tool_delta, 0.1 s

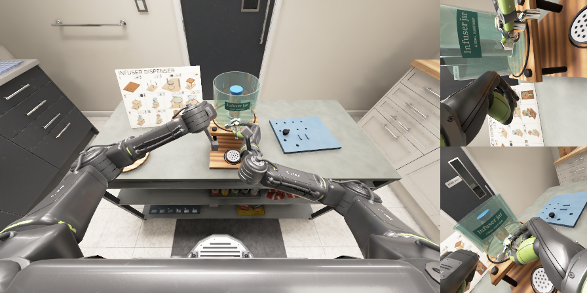R 67 401 416, -53 34 78, 82 -5 57, 11, tips 15 29 124, 15 66 125, 7 44 66, -10 42 58, -21 41 53. L -84 423 476, -50 71 50, -70 0 -71, 0, tips 21 -44 80, 18 -47 124, 6 -44 74, -10 -40 66, -22 -39 60. Base. Head 0 52. Camera 604, 0 78 62, 100 0 0

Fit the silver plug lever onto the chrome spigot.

R500500500500500500502t500498500i500502500m500500500r500500500l500500500 L500500500t501500500i500499501m500500500r500500501l500500500 B500500500 E500500
